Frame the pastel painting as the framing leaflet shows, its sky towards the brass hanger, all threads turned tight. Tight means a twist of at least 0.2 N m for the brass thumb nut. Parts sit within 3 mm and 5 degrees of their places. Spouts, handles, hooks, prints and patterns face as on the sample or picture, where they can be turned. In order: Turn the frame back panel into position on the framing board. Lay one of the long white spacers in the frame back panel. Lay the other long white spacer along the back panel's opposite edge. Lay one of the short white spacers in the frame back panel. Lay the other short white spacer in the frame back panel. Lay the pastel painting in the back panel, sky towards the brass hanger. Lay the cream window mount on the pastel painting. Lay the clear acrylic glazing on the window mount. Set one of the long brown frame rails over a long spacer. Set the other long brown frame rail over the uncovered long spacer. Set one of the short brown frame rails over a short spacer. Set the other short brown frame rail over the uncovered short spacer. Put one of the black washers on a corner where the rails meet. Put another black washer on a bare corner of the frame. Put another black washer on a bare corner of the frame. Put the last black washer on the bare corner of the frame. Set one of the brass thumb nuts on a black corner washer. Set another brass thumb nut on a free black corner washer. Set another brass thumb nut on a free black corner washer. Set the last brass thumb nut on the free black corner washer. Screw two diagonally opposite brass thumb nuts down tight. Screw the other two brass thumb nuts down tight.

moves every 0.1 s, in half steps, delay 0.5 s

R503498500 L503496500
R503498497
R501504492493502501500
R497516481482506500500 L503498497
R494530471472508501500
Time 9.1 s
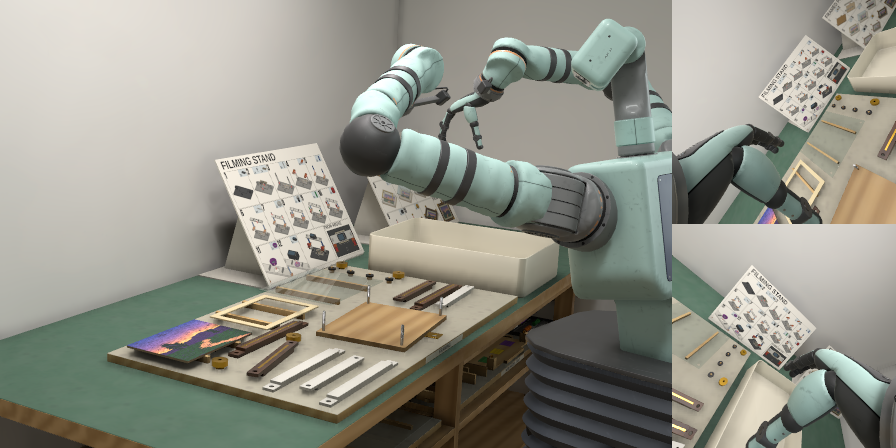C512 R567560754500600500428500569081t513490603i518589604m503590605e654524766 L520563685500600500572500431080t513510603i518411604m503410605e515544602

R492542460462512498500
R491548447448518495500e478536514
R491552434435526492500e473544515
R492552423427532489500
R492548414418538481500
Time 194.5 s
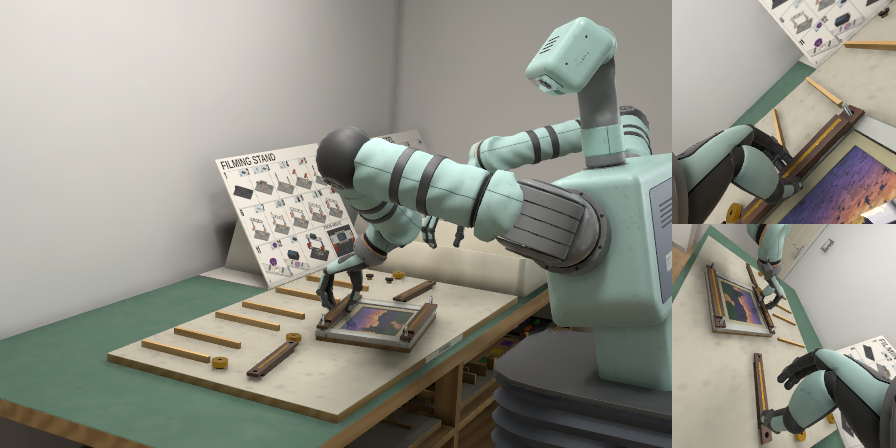C512 R559610733500600500403500477036t513515604i517563605m503564605e652548747 L507629678498600503595503469016t513476604i518447605m503446605e506550607

R474540494500548503500 L494442468500514500500
R476556494500540503500t500497501 L485438439500526500500
R486552493500524500500 L478456413499536498500
R495538494502510499500 L474474399497544500500
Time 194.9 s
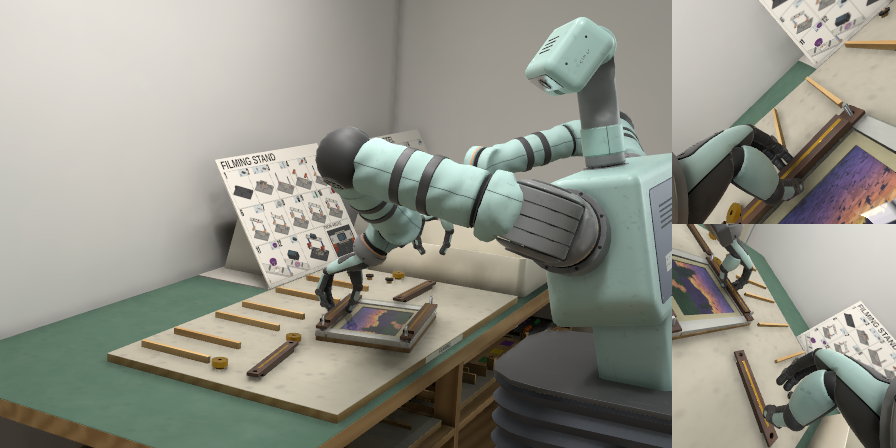C512 R553614732501600500401501513028t513520604i517560605m503562605e645551749 L506629678498600503595503469021t513478604i518444605m503444605e506550607

R500518497 L474484393497546500500
R503504497 L474486393497546500500e509506350
L474484393497546500500e527500353
L474486393497546500500e542500364
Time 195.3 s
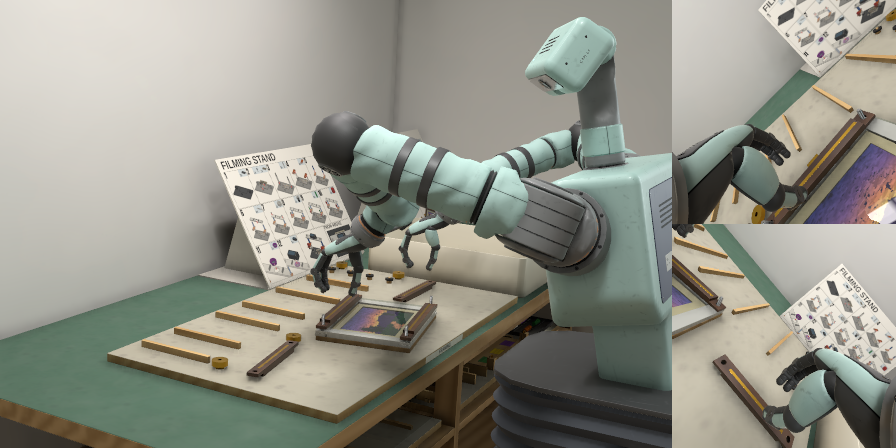C512 R547623732500600500411500546030t513518604i517560605m503561605e633557751 L505618671498600503591503459040t513487604i518434605m503434605e504543595

L473486394499546498500
L473486394497546497500
L472486397497546500500
L475486403498544501500
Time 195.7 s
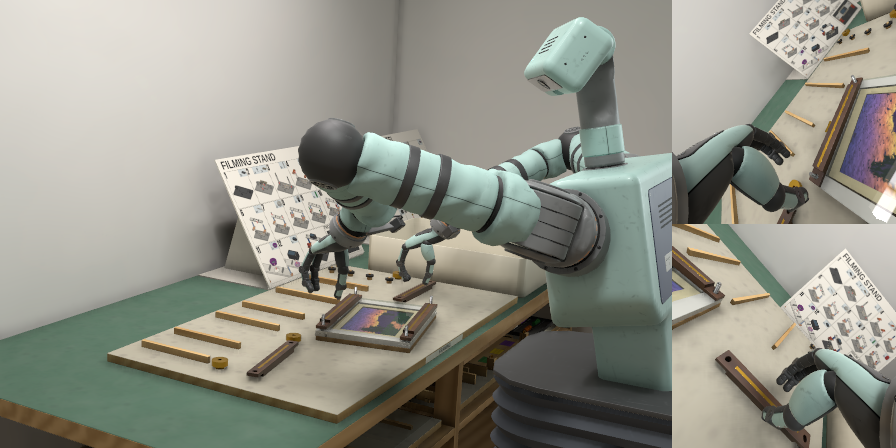C512 R546629731500600500413500550030t513518605i517560605m503561605e630561752 L499613649499600502572502431041t513488604i518434605m503434605e502543563

L480488422499534498500
L487490448499524498500
R501498502 L493494474
L498496491499504498500
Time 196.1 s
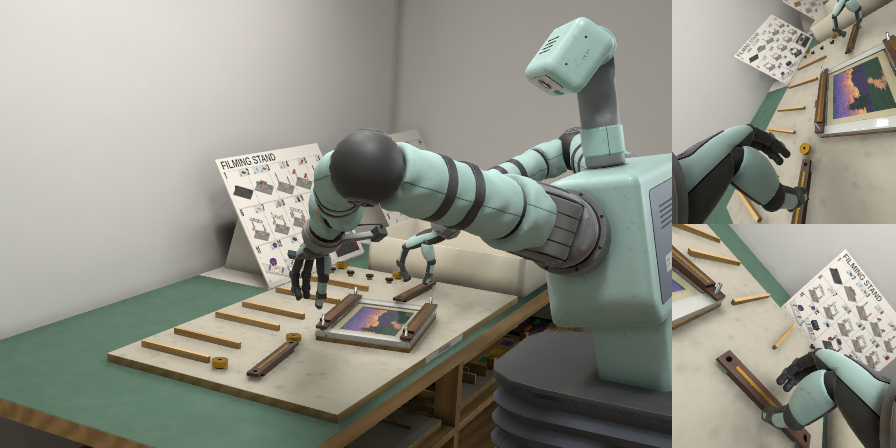C512 R546628731500600500413500550030t513518605i517560605m503561605e630561752 L493611626500600501544501410041t513488604i518434605m503434605e513543535

hold
hold
hold
hold
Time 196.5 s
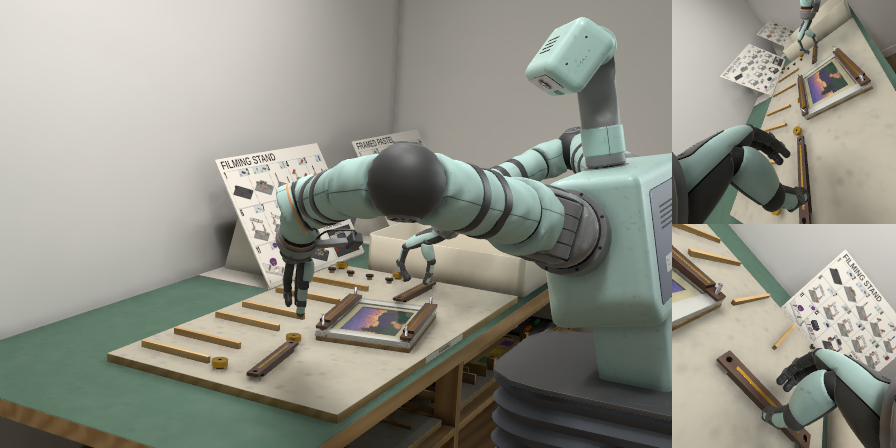C512 R546628731500600500413500550030t513518605i517560605m503561605e630561752 L489609609500600501519501402041t513488604i518434605m503434605e523545523

L503498500
R501496502 L503498503
hold
hold
hold
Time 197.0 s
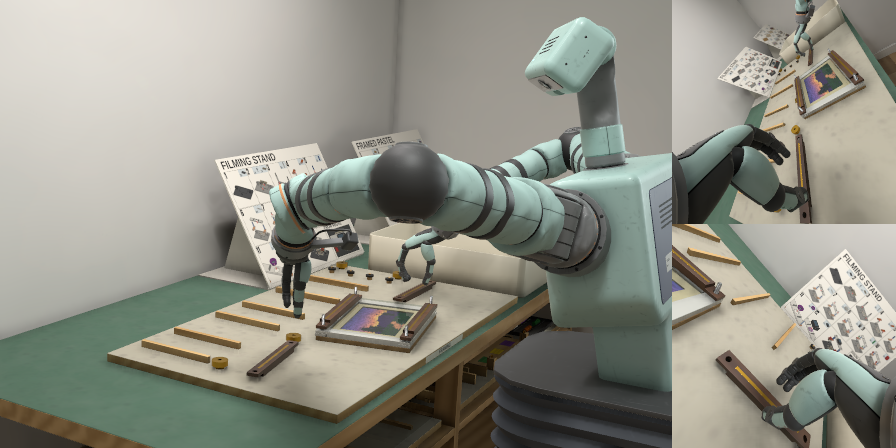C512 R546628731500600500413500550030t513518605i517560605m503561605e630561752 L488608608500600500517500401041t513488604i518434605m503434605e523545522

R503510500e492502499
R503524500498500501500
R503526500
R503522500
R503512500
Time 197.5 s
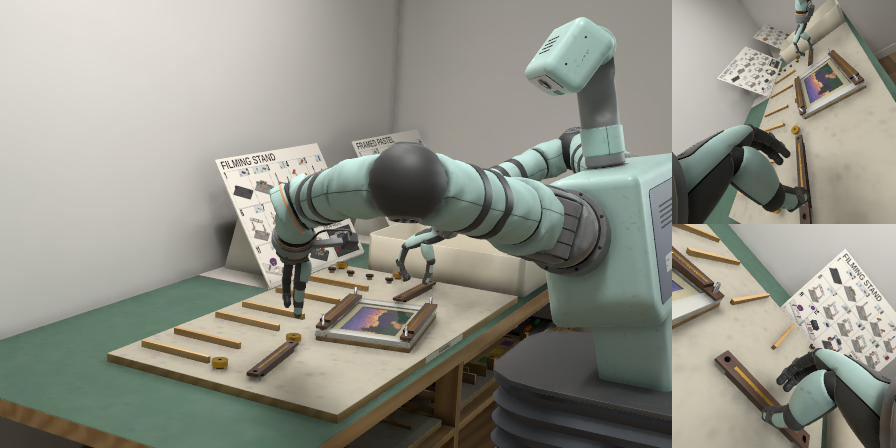C512 R546628731500600500413500550030t513518605i517560605m503561605e630561752 L488609608500600500517500401041t513488604i518434605m503434605e523545523

hold
hold
hold
hold
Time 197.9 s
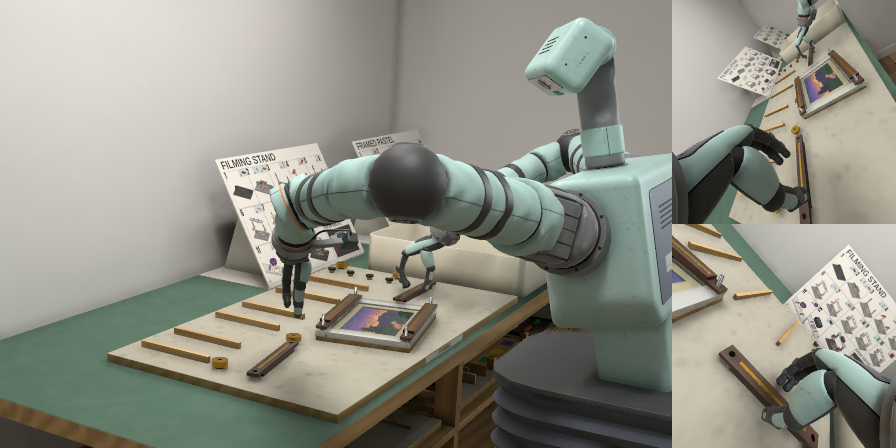C512 R546633731500600500413500550030t513518605i517560605m503561605e629562752 L488609608500600500517500401041t513488604i518434605m503434605e523545523

Rt500506499i500496500m500495500
Ri500490500m500489500
Rt500506500
Ri500496500m500495500
Rt500499500i500501500m500500499
Rt500505498i500498499m500499499
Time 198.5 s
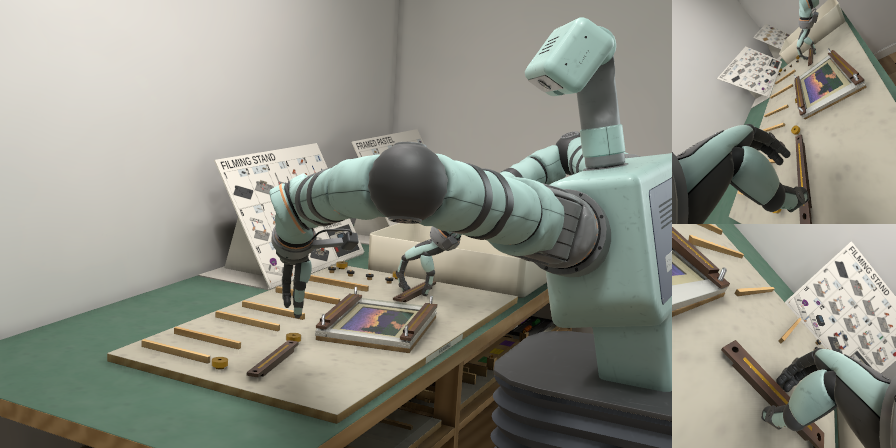C512 R546635732500600500413500550030t513518605i517560605m503561605e629563752 L488609608500600500517500401041t513488604i518434605m503434605e523545523

Rt501510497i500494498m500497499
Rt501513497i500492498m500496499
Rt501511497
Rt501512497i500492498m500495498
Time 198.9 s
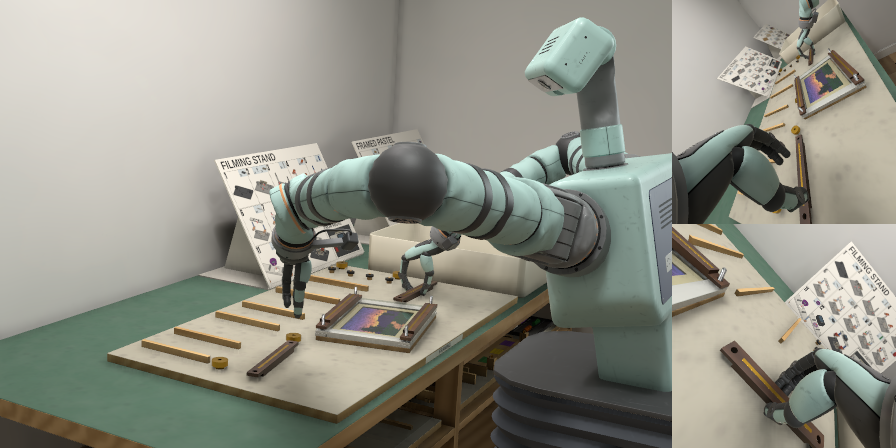C512 R546634732500600500413500550018t513522605i518553605m503553606e629563752 L488609608500600500517500401041t513488604i518434605m503434605e523545523

Rm500494498
hold
hold
R502480499
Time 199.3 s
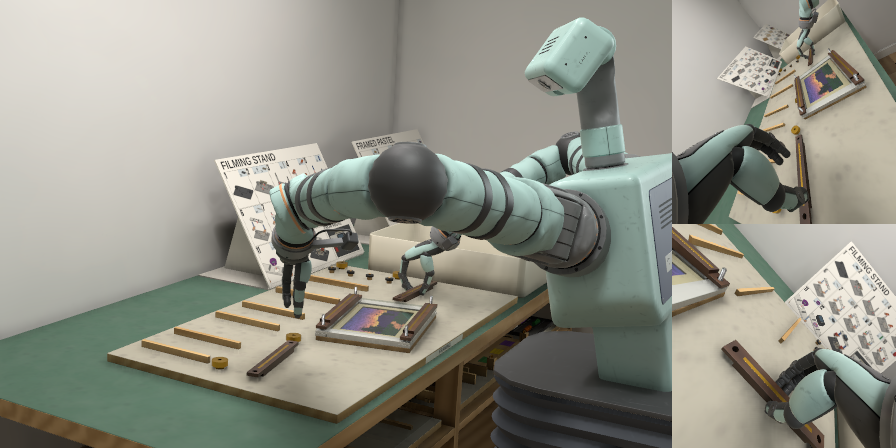C512 R546635732500600500413500550016t513524604i518552605m503553605e629563752 L488609608500600500517500401041t513488604i518434605m503434605e523545523

R500458497
R499436493500492500500
R495420485500480500500
R493436477500468500500
R491462471500458500500
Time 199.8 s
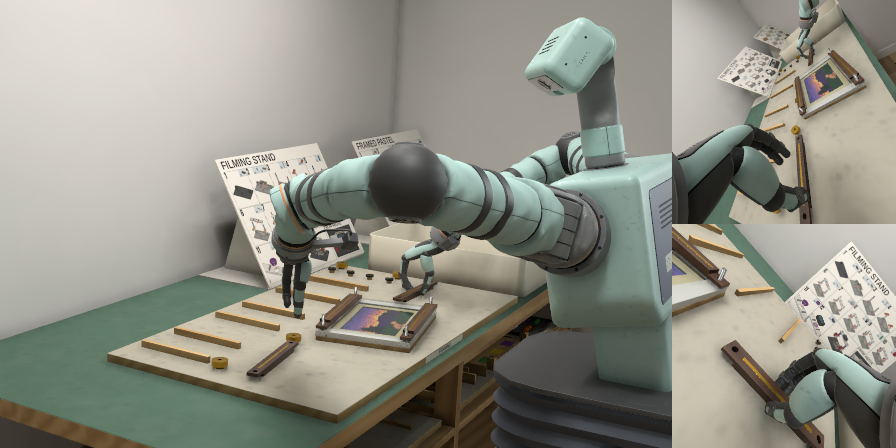C512 R546635732500600500413500550015t513524604i518552605m503552605e629563752 L488609608500600500517500401041t513488604i518434605m503434605e523545523

R490480469498454501500
R488490468498452501500
R488496468500452500500
R490498467500454500500
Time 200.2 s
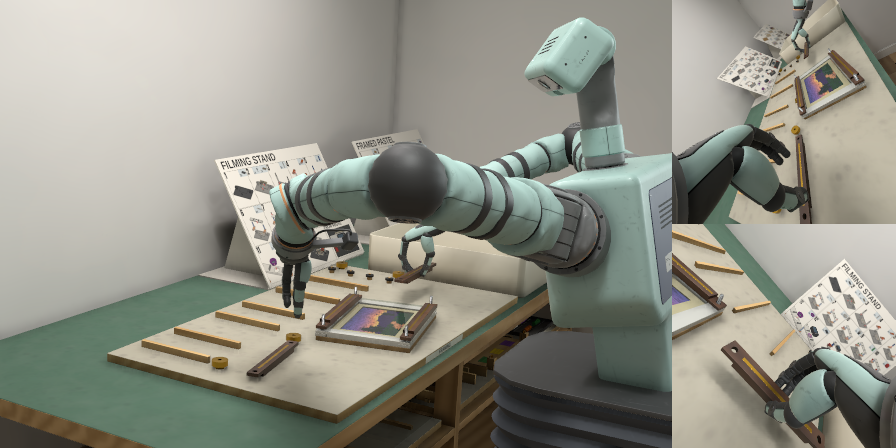C512 R545622730500600500410500544015t513524604i518552605m503552605e632557751 L488609608500600500517500401041t513488604i518434605m503434605e523545523

R490498467498454501500e482500500
R490496467498452501500
R488496468500452500500
R488498468500454500500
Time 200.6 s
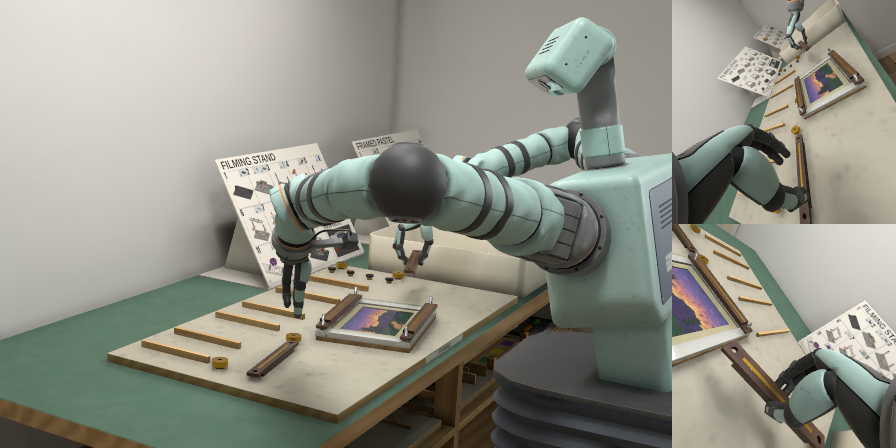C512 R543617723500600499401500511015t513524604i518552605m503552605e632555751 L488609608500600500517500401041t513488604i518434605m503434605e523545523

R488498468498454501500
R490498467498452501500
R491498468500452500500
R491496468501452502500
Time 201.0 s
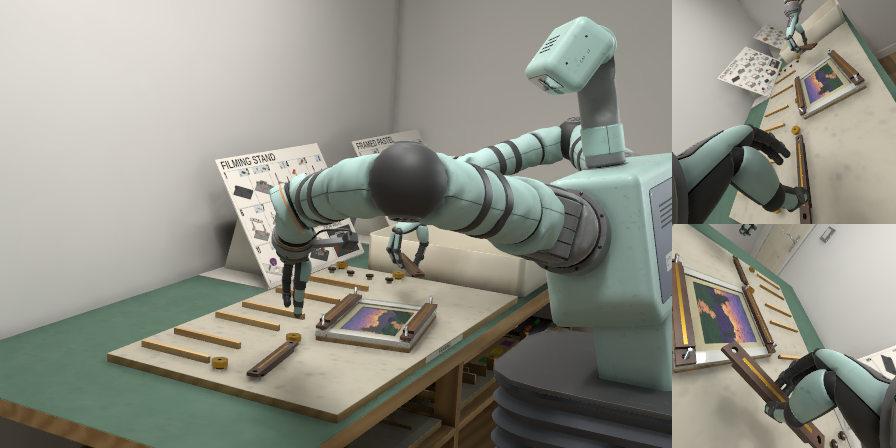C512 R540617716500600499403500475015t513524604i518552605m503552605e628555751 L488608608500600500517500401041t513488604i518434605m503434605e523544523

R490498467498454501500
R490498467498454501500
R488496468500454500500
R490498469500454500500
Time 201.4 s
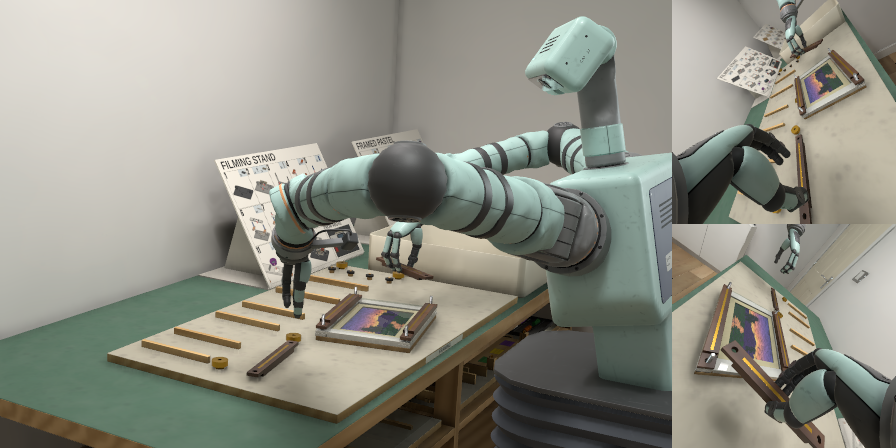C512 R537617709500600498418499443015t513524604i518552605m503552605e622559751 L488609608500600500517500401041t513488604i518434605m503434605e523544523

R492506472500462500500
R496514480501474502500
R499512490501486502500
R500506497
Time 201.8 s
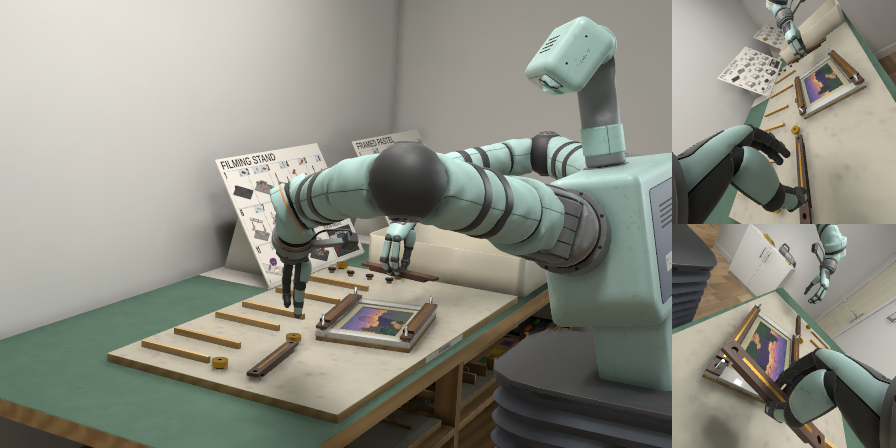C512 R534617702500600498444498417015t513524604i518552605m503552605e613564749 L488609608500600500517500401041t513488604i518434605m503434605e523544523

R503504500e493500498
R503502500e497498500
Re496500498
R503498500
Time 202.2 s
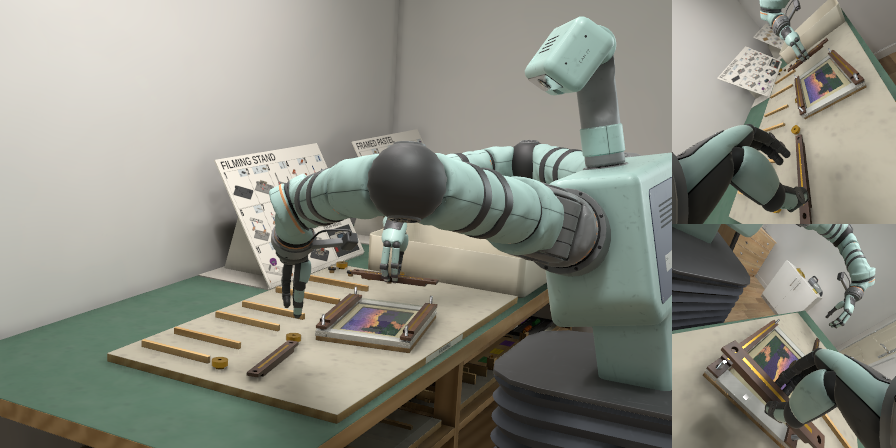C512 R532619696501600498469499405015t513524604i518552605m503552605e604568746 L488609608500600500517500401041t513488604i518434605m503434605e523544523

R503498500
hold
Ri499492497
hold
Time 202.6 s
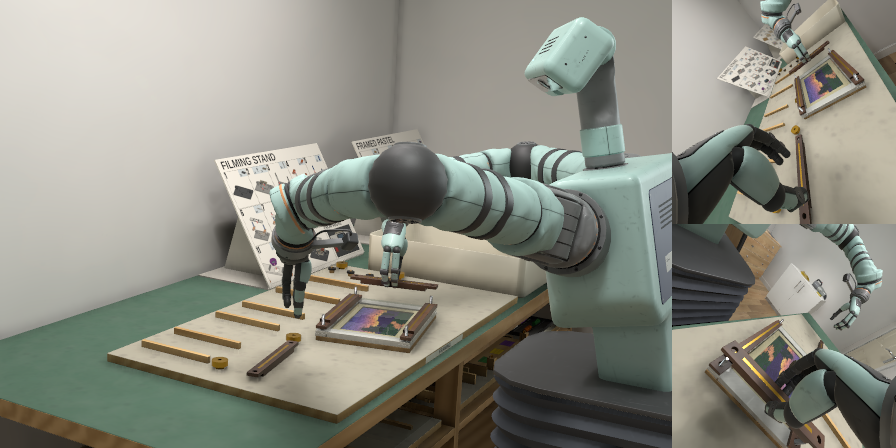C512 R532621695501600499471499404015t513524604i518552605m503552605e603568746 L488609608500600500517500402041t513488604i518434605m503434605e523545522

hold
R503508500
R503518500499498498500
R503516500
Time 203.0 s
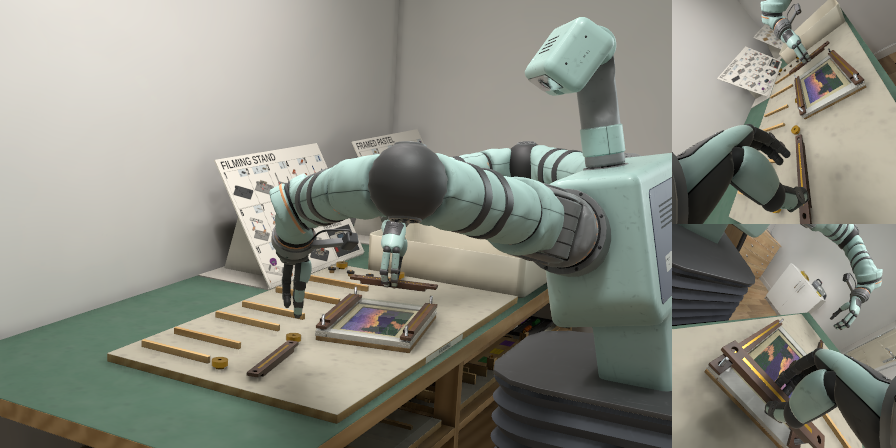C512 R532621696501600499471499404015t513524604i518552605m503552605e603568746 L488609608500600500517500401041t513488604i518434605m503434605e523545522

R503512500
R503508500
R503506500
hold
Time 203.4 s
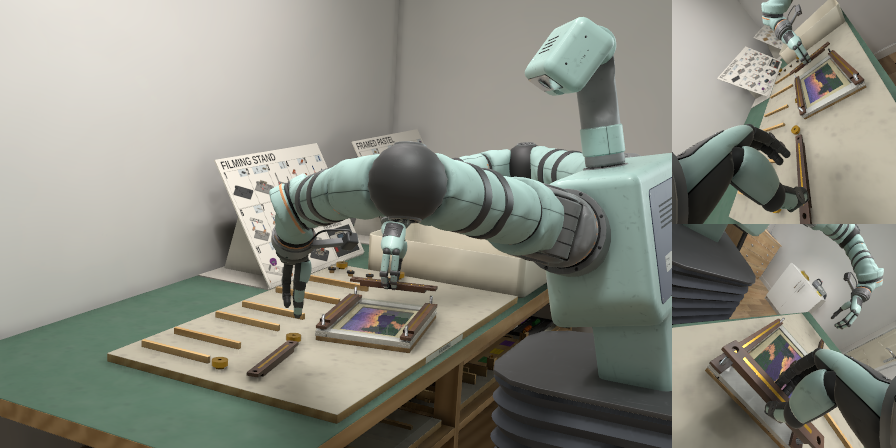C512 R532622696501600499471499404015t513524604i518552605m503552605e603569746 L488609608500600500517500401041t513488604i518434605m503434605e523545523

hold
hold
hold
hold
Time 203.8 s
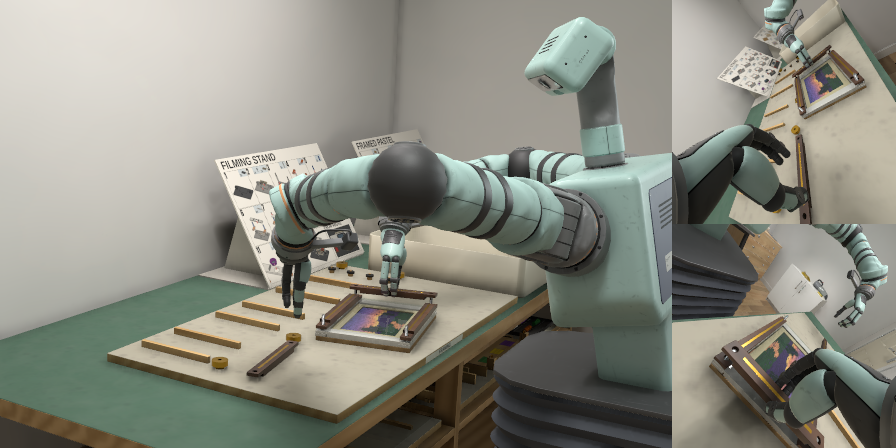C512 R532625696501600498472499404015t513524604i518552605m503552605e602571746 L488609608500600500517500401041t513488604i518434605m503434605e523545523

R504500502
R504504502t500513496m501496499
R501510502
R501514502
R503508500
hold
R503498500
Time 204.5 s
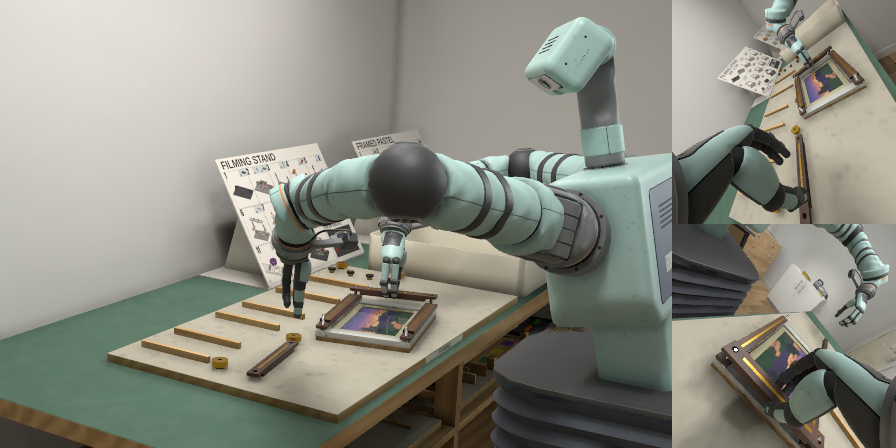C512 R532626696501600498472499404015t513524604i518552605m503552605e602572746 L488609608500600500517500401041t513488604i518434605m503434605e523545522

hold
hold
R503498500t500509497i499494498m500496498 L500502506500486500500t500497500i500503500m500503500
Rt500503499i500498499m500499499 L495506512500470500500t500495500i500505500m500505500
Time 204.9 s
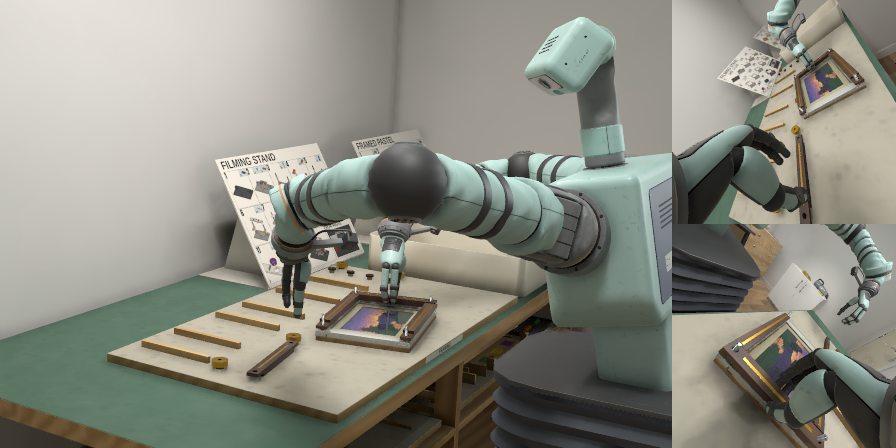C512 R532629696501600498472499404015t513524604i518552605m504552606e602573746 L488609608500600500517500401041t513488604i518434605m503434605e523545523

Rt500499500i500501500m500501500 L492508518498460501500
Rt500499500i500501500m500502500 L488508523500454503500t500496500m500501500
Rt500498500i500502500m500502500 L490510525501450502500t500499500m500501500
R503494500t500498500i500502500m500503500 L490510525500450500500t500497500i500503500
R503478500t500494500i500506500m500507500 L488510523500450500500t501492499i500506499m500503500e469496540
